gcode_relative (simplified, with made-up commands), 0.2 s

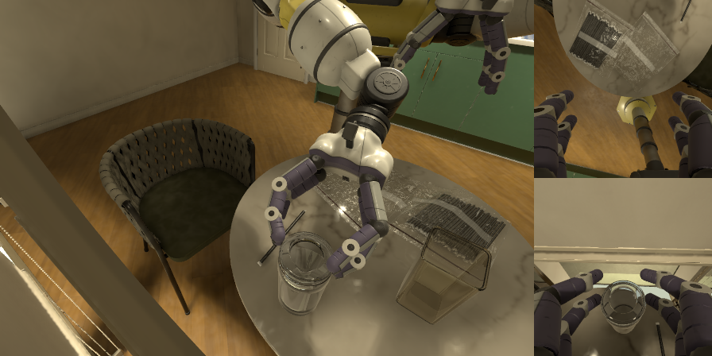R 1080 -26 187, 84 -22 -50, -25 -97 0, 76, tips 29 -53 233, 29 48 232, -29 61 234, -29 -60 234. L 531 210 333, 0 0 -100, 0 -100 0, 202, tips 29 117 235, 29 -117 235, -29 -117 235, -29 117 235. Camera 1365 -20 573, -73 -22 -65, -30 95 3

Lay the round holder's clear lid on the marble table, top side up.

T1 G91 G1 X-0.2 Y0.0 Z8.5 A0.0 B0.0 C0.0 S88.0
T1 M100 (thumb) 0.0 -4.1 1.3
T1 M100 (index) 0.0 8.7 2.2
T1 M100 (middle) 0.0 7.9 1.6
T1 M100 (ring) 0.0 -7.7 1.5
